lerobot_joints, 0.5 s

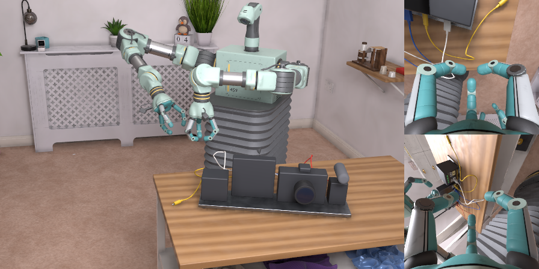R joints 130 62 -147 133 94 -15 -128, 430 -165 170, 36 68 -64, -86 -2 -51, 56, tips 0 -36 147, 32 18 146, -31 18 147. L joints 100 10 -92 77 -118 112 5, 546 9 186, 3 0 -100, 90 -43 2, 24, tips 0 20 133, 17 -10 132, -17 -10 133. Torso joints 249. Base. Camera 2039 726 854, -84 -40 -36, -44 90 2
{"right_j1.pos": 130.4, "right_j2.pos": 61.8, "right_j3.pos": -146.6, "right_j4.pos": 133.1, "right_j5.pos": 94.2, "right_j6.pos": -15.4, "right_j7.pos": -127.6, "right_grip.pos": 40, "right_thumb_x.pos": 0.0, "right_thumb_y.pos": -35.8, "right_thumb_z.pos": 146.6, "right_index_x.pos": 31.7, "right_index_y.pos": 17.8, "right_index_z.pos": 146.3, "right_middle_x.pos": -31.2, "right_middle_y.pos": 18.3, "right_middle_z.pos": 146.6, "left_j1.pos": 100.5, "left_j2.pos": 10.3, "left_j3.pos": -92.1, "left_j4.pos": 77.2, "left_j5.pos": -118.0, "left_j6.pos": 111.7, "left_j7.pos": 4.8, "left_grip.pos": 17, "left_thumb_x.pos": 0.0, "left_thumb_y.pos": 20.1, "left_thumb_z.pos": 132.5, "left_index_x.pos": 17.3, "left_index_y.pos": -9.7, "left_index_z.pos": 132.4, "left_middle_x.pos": -17.2, "left_middle_y.pos": -9.9, "left_middle_z.pos": 132.6, "t1.pos": 248.9, "forward.pos": 0.0, "left.pos": 0.0, "turn_left.pos": 0.0}

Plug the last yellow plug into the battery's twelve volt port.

{"right_j1.pos": 126.7, "right_j2.pos": 74.9, "right_j3.pos": -132.0, "right_j4.pos": 126.8, "right_j5.pos": 131.6, "right_j6.pos": -42.6, "right_j7.pos": -146.7, "right_grip.pos": 39, "right_thumb_x.pos": 0.0, "right_thumb_y.pos": -35.9, "right_thumb_z.pos": 146.7, "right_index_x.pos": 31.4, "right_index_y.pos": 17.6, "right_index_z.pos": 146.2, "right_middle_x.pos": -31.6, "right_middle_y.pos": 18.2, "right_middle_z.pos": 146.2, "left_j1.pos": 94.7, "left_j2.pos": 9.1, "left_j3.pos": -90.7, "left_j4.pos": 77.9, "left_j5.pos": -121.4, "left_j6.pos": 111.0, "left_j7.pos": 23.0, "left_grip.pos": 17, "left_thumb_x.pos": 0.0, "left_thumb_y.pos": 20.0, "left_thumb_z.pos": 132.6, "left_index_x.pos": 18.0, "left_index_y.pos": -9.5, "left_index_z.pos": 132.5, "left_middle_x.pos": -17.1, "left_middle_y.pos": -9.8, "left_middle_z.pos": 132.6, "t1.pos": 249.3, "forward.pos": 0.0, "left.pos": 0.0, "turn_left.pos": 0.0}
